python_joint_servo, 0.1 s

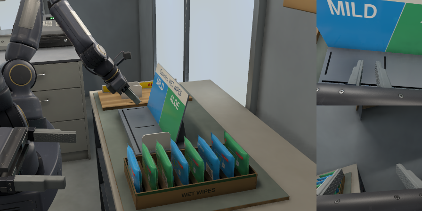R joints 66 -10 -42 138 82 90 38, 208 -457 300, 98 -19 -7, -20 -97 -14, 110. L joints 23 21 27 133 62 -28 104, 459 213 125, 63 0 -78, 0 -100 0, 24. Torso joints 504. Base. Camera 234 -1009 611, 23 90 -38, 97 -25 -2
right.servo_j([1.145, -0.176, -0.729, 2.413, 1.423, 1.564, 0.665])
right.gripper.move(0.110)
left.servo_j([0.400, 0.364, 0.473, 2.315, 1.084, -0.481, 1.809])
left.gripper.move(0.024)
torso.move(0.504)
base.move(0.000, 0.000, 0.000)

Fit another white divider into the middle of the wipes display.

left.servo_j([0.543, 0.300, 0.403, 2.280, 0.994, -0.303, 1.747])
